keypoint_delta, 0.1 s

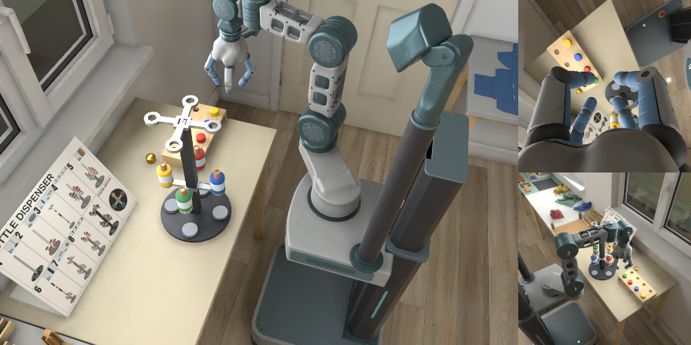R -67 930 1088, -3 100 1, -5 1 -100, 51, tips 0 -35 157, 35 0 158, 0 35 157, -35 0 158. Base. Camera 1281, 2 78 62, 100 -2 0

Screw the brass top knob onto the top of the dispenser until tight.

R501501498500500504500499495t500500500i500500500m500500500r500500500 B500500500
